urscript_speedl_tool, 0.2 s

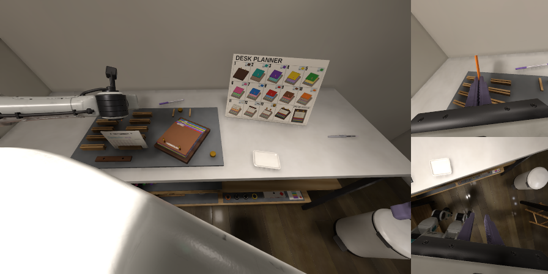R 406 312 50, 0 100 0, 91 0 -41, 30. L -354 357 461, -49 51 71, 87 22 45, 2. Base. Head 24 52. Camera 1343, 0 78 62, 100 0 0

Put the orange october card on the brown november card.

speedl(in_tool([0.000, 0.000, 0.000, 0.00, 0.00, 0.00]), a=5) # right
rq_move(195) # right
speedl(in_tool([-0.032, 0.167, -0.058, -0.32, 0.71, 1.13]), a=5) # left
rq_move(255) # left
set_base([0.000, 0.000, 0.00])
set_head([0.00, 0.00])
